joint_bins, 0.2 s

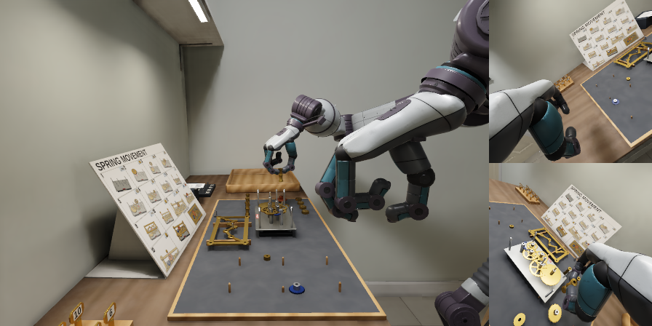R joints 89 54 -60 119 -127 75 -139, 703 -166 147, 1 -1 -100, 94 33 0, 2, tips 25 41 133, 28 70 136, 9 56 78. L joints 144 88 -113 118 75 -59 29, 638 473 211, -1 0 -100, -100 8 1, 19, tips 24 -31 133, 25 -85 135, 9 -55 93. Torso joints 428. Base. Camera 793 851 357, 3 -99 -16, -100 -2 -3

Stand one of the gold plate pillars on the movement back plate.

125 127 126 131 124 127 130 1 128 128 128 128 128 128 128 128 128 128 128 128 128 128 128 128 40 128 128 128 128 128 128 128 128 128 128 128 128 128
